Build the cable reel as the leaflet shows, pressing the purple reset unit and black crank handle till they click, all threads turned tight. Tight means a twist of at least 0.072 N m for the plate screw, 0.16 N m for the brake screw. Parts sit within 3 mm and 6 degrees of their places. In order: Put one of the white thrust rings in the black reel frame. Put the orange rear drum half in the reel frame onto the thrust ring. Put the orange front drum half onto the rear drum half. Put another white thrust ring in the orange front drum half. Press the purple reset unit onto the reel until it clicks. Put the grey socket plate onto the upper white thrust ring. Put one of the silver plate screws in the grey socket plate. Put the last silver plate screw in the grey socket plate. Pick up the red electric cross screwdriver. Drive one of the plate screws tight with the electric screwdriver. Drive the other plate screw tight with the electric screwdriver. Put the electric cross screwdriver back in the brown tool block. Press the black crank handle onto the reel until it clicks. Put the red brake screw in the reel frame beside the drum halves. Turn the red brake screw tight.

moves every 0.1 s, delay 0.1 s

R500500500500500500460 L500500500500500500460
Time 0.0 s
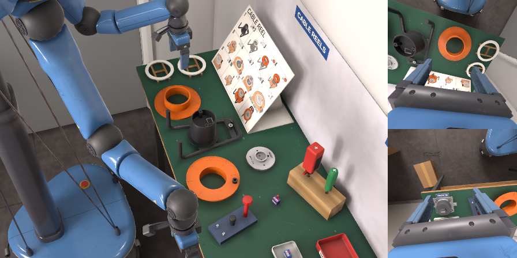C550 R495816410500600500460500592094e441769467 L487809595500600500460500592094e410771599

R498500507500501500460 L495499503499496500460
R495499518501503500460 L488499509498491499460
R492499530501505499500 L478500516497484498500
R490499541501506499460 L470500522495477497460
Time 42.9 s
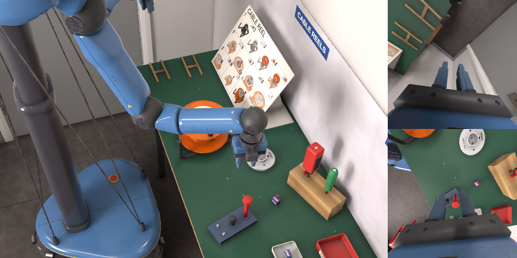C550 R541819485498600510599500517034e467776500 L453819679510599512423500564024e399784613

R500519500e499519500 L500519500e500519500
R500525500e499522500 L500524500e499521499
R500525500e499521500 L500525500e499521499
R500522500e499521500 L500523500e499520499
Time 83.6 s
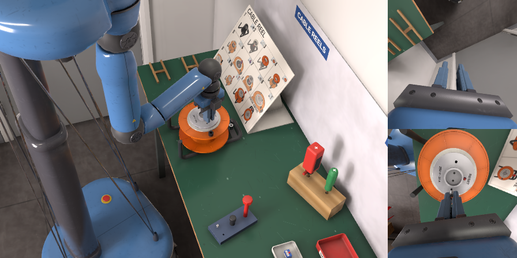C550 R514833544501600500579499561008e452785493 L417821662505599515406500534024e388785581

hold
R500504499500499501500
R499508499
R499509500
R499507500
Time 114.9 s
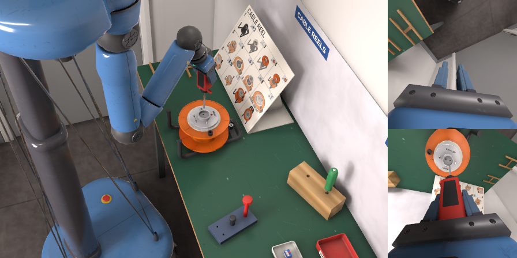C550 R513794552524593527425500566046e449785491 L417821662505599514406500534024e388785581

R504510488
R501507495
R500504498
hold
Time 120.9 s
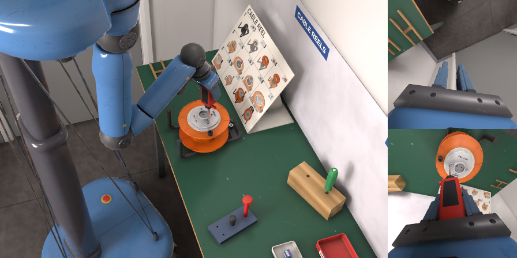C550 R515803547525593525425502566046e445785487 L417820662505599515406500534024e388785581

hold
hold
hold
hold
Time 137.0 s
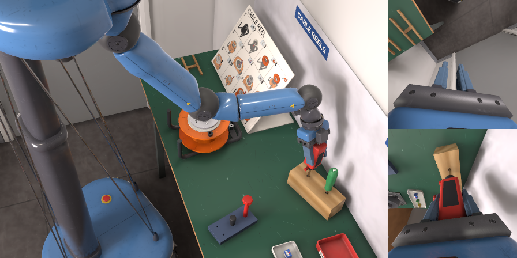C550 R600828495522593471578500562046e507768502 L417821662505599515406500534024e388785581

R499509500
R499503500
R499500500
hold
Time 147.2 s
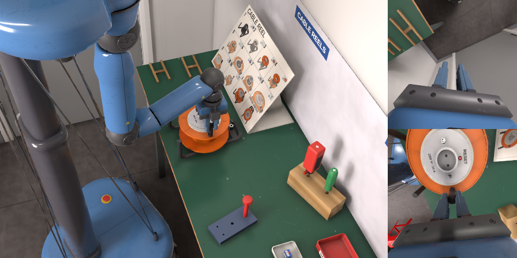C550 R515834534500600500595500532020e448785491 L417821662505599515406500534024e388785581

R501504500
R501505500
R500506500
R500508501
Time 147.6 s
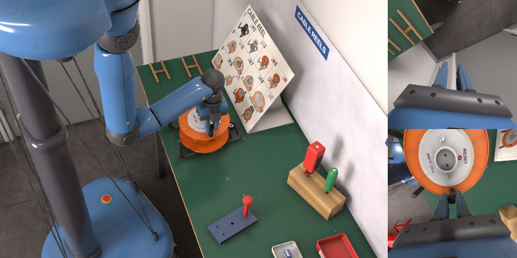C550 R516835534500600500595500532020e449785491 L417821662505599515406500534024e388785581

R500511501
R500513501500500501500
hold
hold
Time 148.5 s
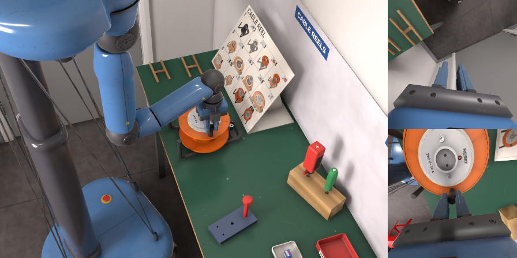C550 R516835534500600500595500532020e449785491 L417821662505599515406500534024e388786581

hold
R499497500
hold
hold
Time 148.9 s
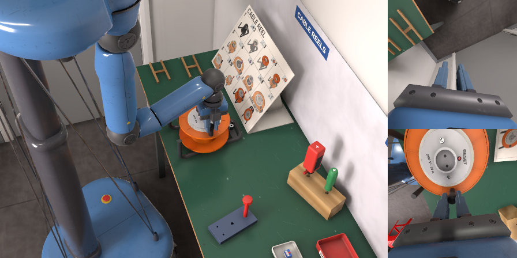C550 R516835534500600500595500532020e449785491 L417821662505599515406500534024e388785581

hold
R500497500500500500526
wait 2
R499498499
hold
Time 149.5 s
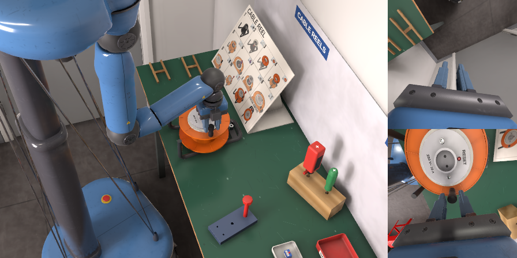C550 R516834534500600500595500531045e449785491 L417821662505599515406500534024e388785581

hold
R500499500
R500489500
R501480498500497500500
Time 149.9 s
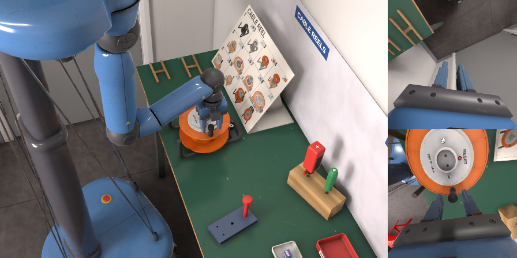C550 R516833534500600500595500531046e449785491 L417821662505599515406500534024e388785581

R505483489500486500500
R508491480500474500500
R510498475500468500500
R511502473500466500500
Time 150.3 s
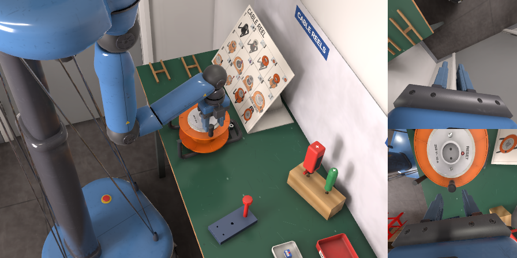C550 R518827528500600500583500556046e448785492 L417821662505599514406500534024e388785581

R512503472499465500500
R512503472499464500500
R511502473500464500500
R511502473500464500500
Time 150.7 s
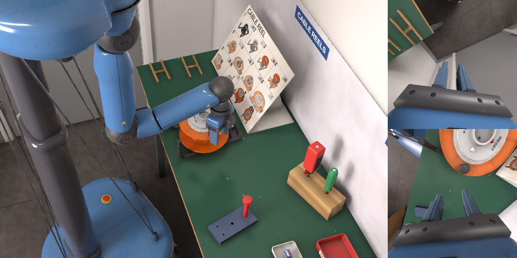C550 R523829516500600500543500590046e448785493 L417821662505599515406500534024e388785581

R511503472499464500500
R511503472499464500500
R511503473500464500500
R512502473500464499500
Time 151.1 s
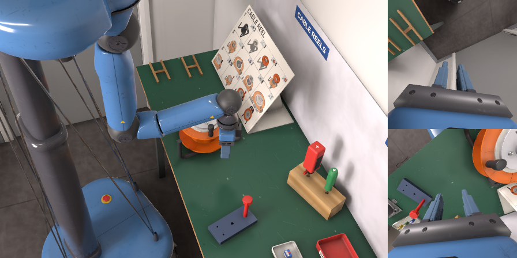C550 R528830504500600500491500600046e451785495 L417821662505599515406500534024e388785581

R512502473499465499500
R511502473499464500500
R511502473500464500500
R511503472500464500500
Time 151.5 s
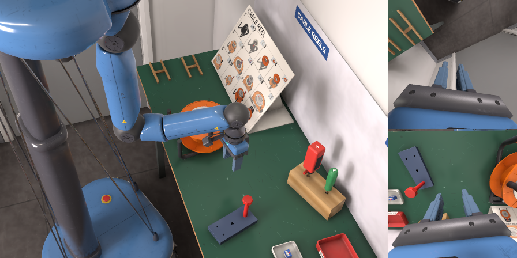C550 R533831492500600500441500581046e455785495 L417821662505599515406500534024e388785581

R511503472499464500500
R512502473499465499500
R511502473500465499500
R511502473500464500500
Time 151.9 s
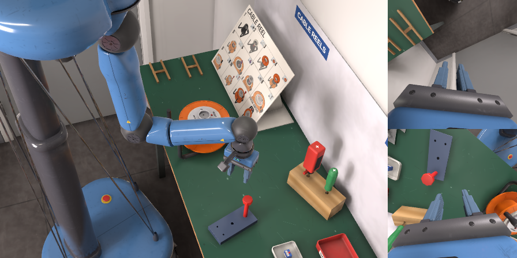C550 R538832480500600501408500539046e461785493 L417821662505599515406500534024e388785581

R511502474499466500500
R510502476499469500500
R507502482500476500500
R504501488500485500500
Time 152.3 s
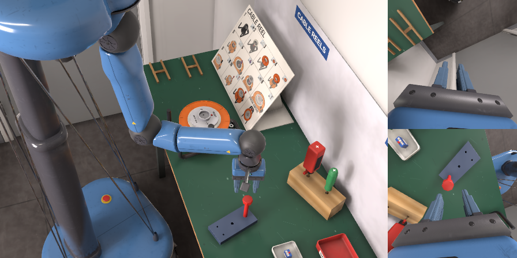C550 R543833469500600500400500491046e467784491 L417821662505599515406500534024e388785581

R503500494499492499500
R501500497499496500500
R500500499500498500500
R500499500
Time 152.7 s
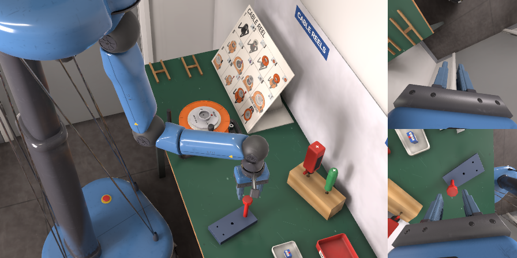C550 R544833466500600500402500480046e468784490 L417821662505599515406500534024e388785581

hold
hold
hold
R500508500
R500516500
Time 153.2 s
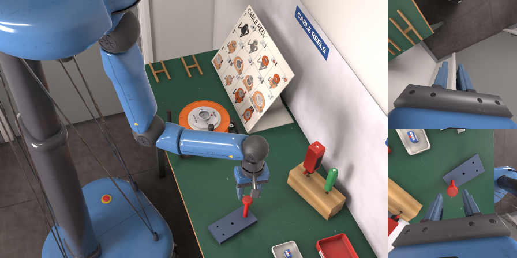C550 R544834466500600500402500479046e468784490 L417821662505599515406500534024e388785581

R500518500
R500517500
R500514500
R500510500
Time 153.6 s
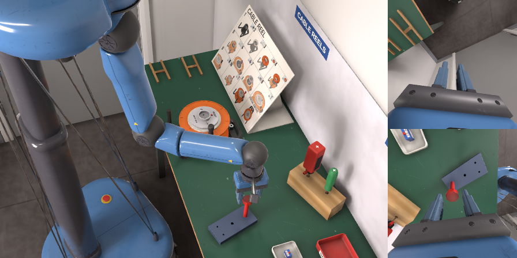C550 R544842466500600500402500479046e468784491 L417821662505599515406500534024e388785581

R500505500
hold
hold
R500499500500500500460
R500500500500500500460
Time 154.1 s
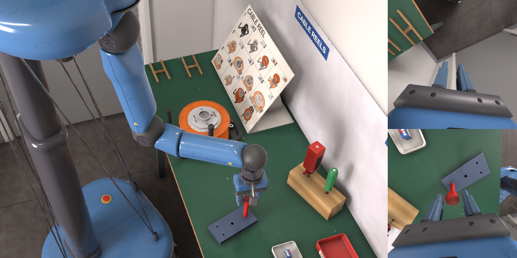C550 R544843466500600500402500479046e468784491 L417821662505599515406500534024e388785581

R500500500500500500460
hold
R500499500500500500468
hold
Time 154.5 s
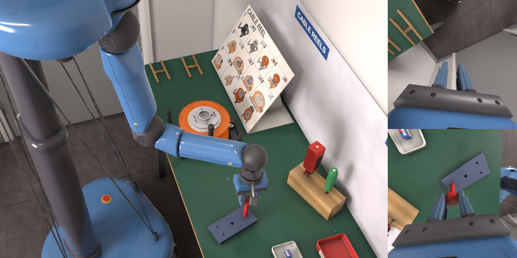C550 R544844466500600500402500479030e468784491 L417821662505599515406500534024e388785581

hold
R500500500
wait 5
R500488501
R500478505500497500500
R499480522500486500500
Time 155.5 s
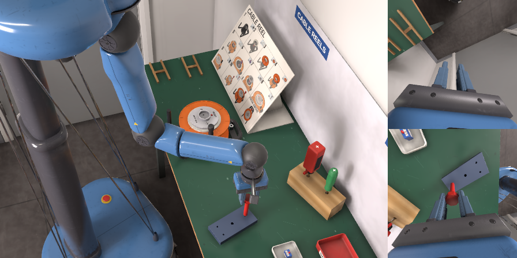C550 R544839467500600500403500478030e468784491 L417821662505599515406500534024e388785581

R498488541500475500500
R498492551500469500500
R498495554500467500500
R498496555501466500500
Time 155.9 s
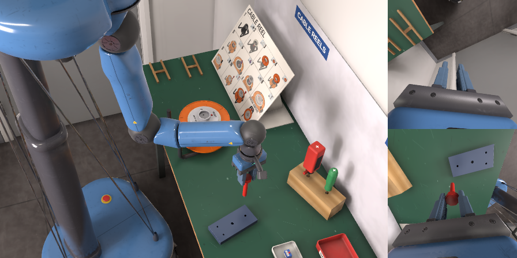C550 R543835488500600499421500439030e464785494 L417821662505599515406500534024e388785581

R498496554501466500500
R498496554501466500500
R498496554501466501500
R499496555500466501500
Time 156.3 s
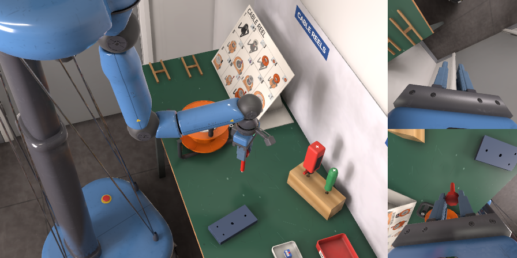C550 R542833511500600500462500408030e464785497 L417821662505599515406500534024e388785581

R499496555500466500500
R499495555501467500500
R498495554501467500500
R497496552501469500500
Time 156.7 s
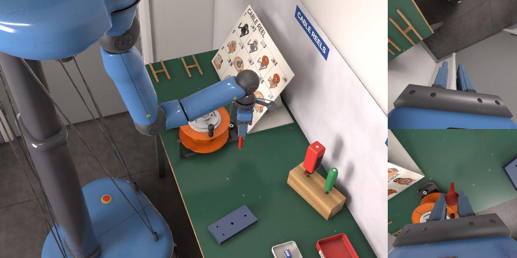C550 R542831535500600499511499401030e470784502 L417821662505599515406500534024e388785581

R495497550501474500500
R492498543501483500500
R490500536501491500500
R490500526501496500500
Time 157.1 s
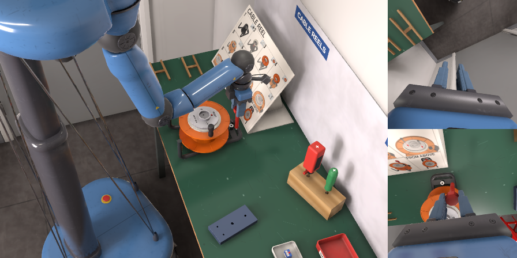C550 R538831555500600500539500408030e473782509 L417821662505599515406500534024e388785581

R492500517
R495500510
R497500505
R499500502
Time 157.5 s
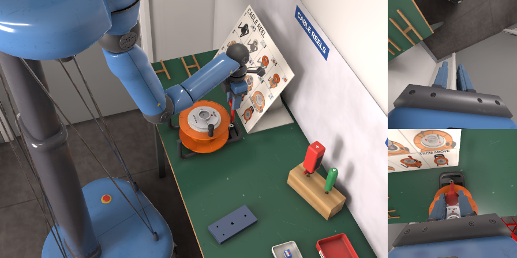C550 R536831560500600500540500408030e473782510 L417821662505599515406500534024e388785581

hold
hold
R500499500
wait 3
R500505500
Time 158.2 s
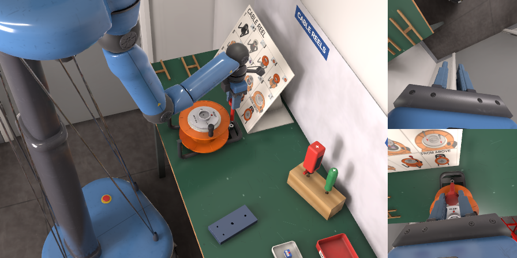C550 R536831560500600500540500408030e473782510 L417821662505599515406500534024e388785581

R500510500
R499512500
R499512501
R499510501
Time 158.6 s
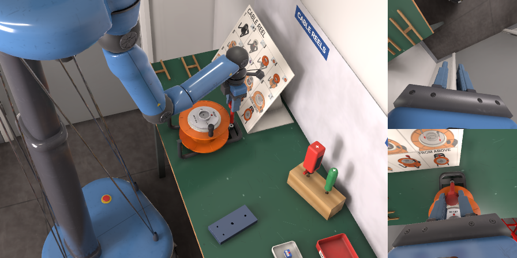C550 R535836560500600500540500408030e473782510 L417821662505599515406500534024e388785581

R500507500
R500504500
hold
hold
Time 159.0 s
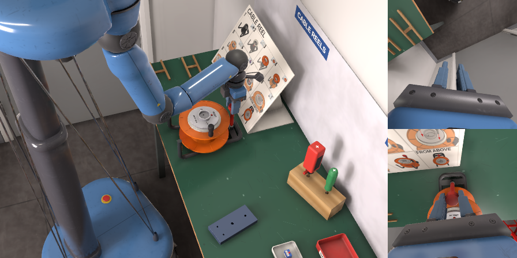C550 R535838560500600500540500408030e473782510 L417821662505599515406500534024e388785581

hold
R500502500
R500504500
R500503500
hold
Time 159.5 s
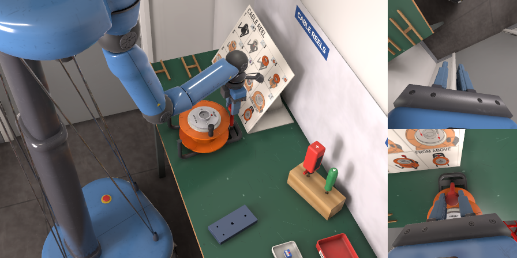C550 R536839560500600500540500408030e473782510 L417821662505599515406500534024e388785581

hold
R499502500499523501500
R499502500500546501500
R499502500500555500500
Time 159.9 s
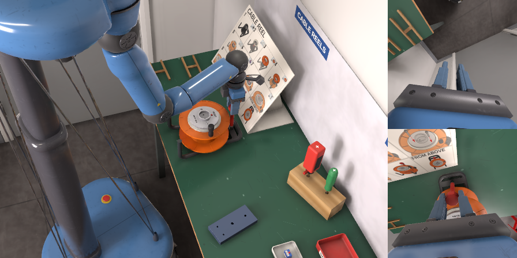C550 R536839560500600500507500400030e473782510 L417821662505599515406500534024e388785581

R499502500499555500500
R500502500500555501500
R500502500500555501500
R500502500499556501500
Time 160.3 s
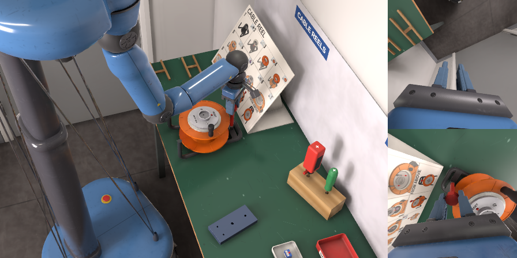C550 R536839561500600501432500427030e473782510 L417821662505599515406500534024e388785581

R500502500499556501500
R500502500500555501500
R500502500500555501500
R500502500500555501500
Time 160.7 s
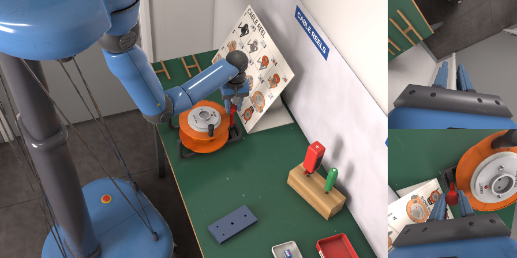C550 R536839561500600501400500501030e473782510 L417821662505599515406500534024e388785581

R500502500500556501500
R500502500500556501500
R500502500500555501500
R500502500500555501500
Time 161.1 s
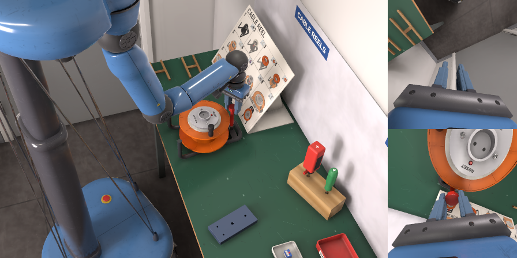C550 R536839561501600500433500574030e473782510 L417821662505599515406500534024e388785581

R500502500500556501500
R500502500500555501500
R500502499501555501500
R500502499501556500500
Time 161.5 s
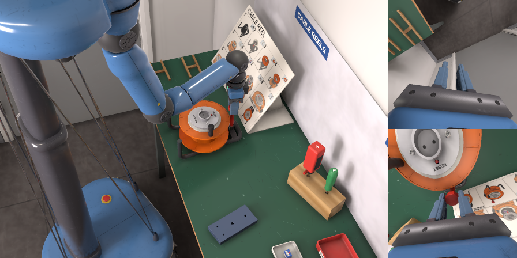C550 R536839560500600500509500600030e473782510 L417821662505599515406500534024e388785581

R500502499500556500500
R500502499500555500500
R500502499500555500500
R500502499500556500500
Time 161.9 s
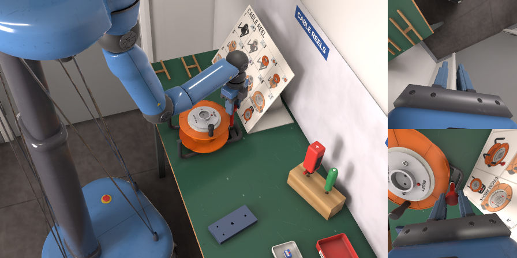C550 R536839560500600500580500561030e473782510 L417821662505599515406500534024e388785581

R499502499500556500500
R499502499500555500500
R499502500500555500500
R499502500500555500500
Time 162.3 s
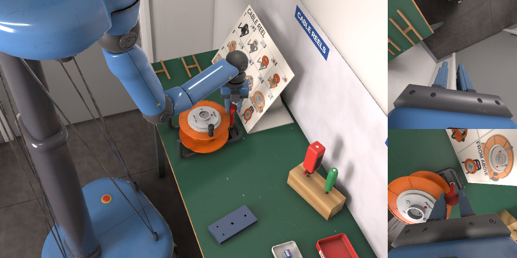C550 R536839560500600500598500482030e473782510 L417821662505599515406500534024e388785581

R499502499500552500500
R499502499500533500500
hold
hold
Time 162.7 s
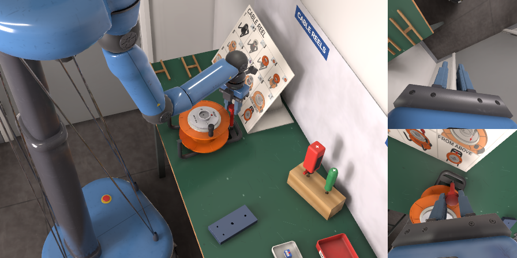C550 R536839560500600500578500438030e473782510 L417821662505599515406500534024e388785581

hold
R500502499499501500510
hold
hold
hold
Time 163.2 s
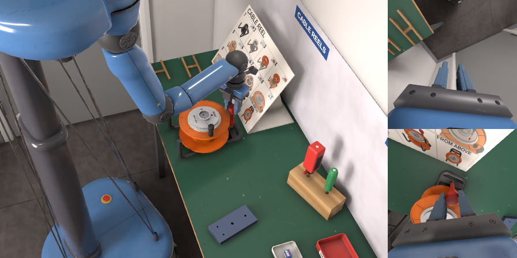C550 R536839560500600500578500437030e473782510 L417821662505599515406500534024e388785581

hold
hold
hold
R500501500500500500500
R500500500500487500500
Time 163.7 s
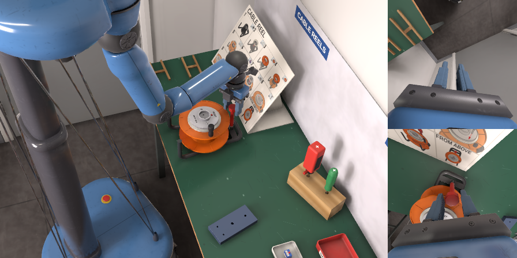C550 R536839560500600500578500437040e473782510 L417821662505599515406500534024e388785581

R500500500500465500500
R500499500500449500500
R500499500500445500500
R501500500500444500500
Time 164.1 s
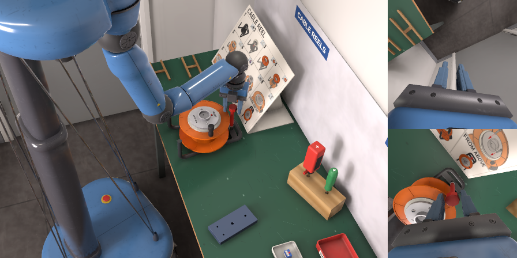C550 R536839560500600500600500498040e473782510 L417821662505599515406500534024e388785581

R501500500500444500500
R500500500500444500500
R500500500500445500500
R500500500500444500500
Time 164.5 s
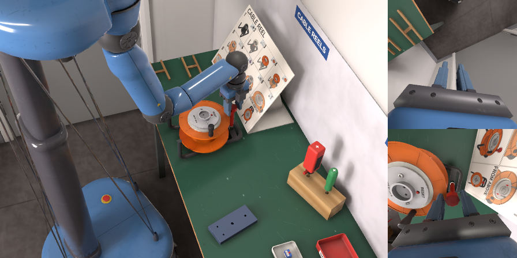C550 R536840560501600500568500573040e473782510 L417821662505599515406500534024e388785581

R500499500500444500500
R500500501500444500500
R500500501500444500500
R500500500500444500500
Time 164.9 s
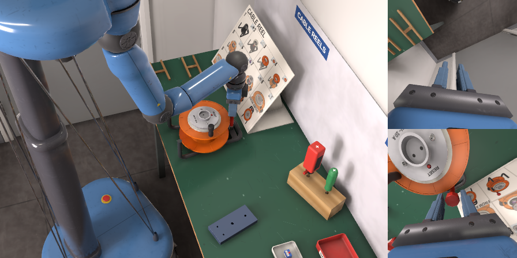C550 R536840561500600500489500599040e473782510 L417821662505599515406500534024e388785581

R499499500500445500500
R499500500500445500500
R500500500500444500500
R500500500500444500500
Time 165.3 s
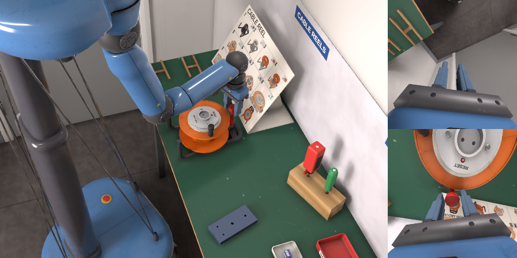C550 R536840561500600501419500558040e473782510 L417821662505599515406500534024e388785581

R500500500499444500500
R500500500499444500500
R500499500500444500500
R499499499500444500500
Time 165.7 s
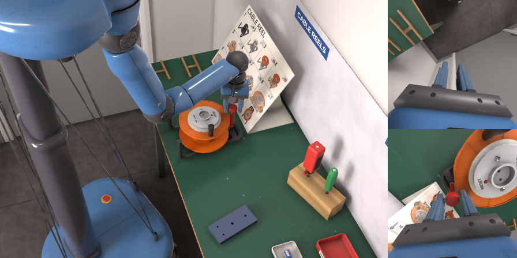C550 R536839561500600500403500477040e474782511 L417821662505599515406500534024e388785581

R499500499500445500500
R500500500500444500500
R500500500500444500500
R500500500500444500500
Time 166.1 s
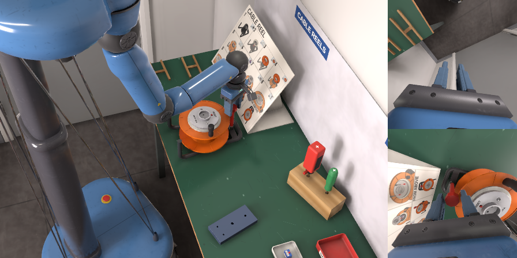C550 R536839560500600500452500412040e473782510 L417821662505599515406500534024e388785581

R500500500500444500500
R500499500500457500500
R500499500500480500500
R500500500500495500500
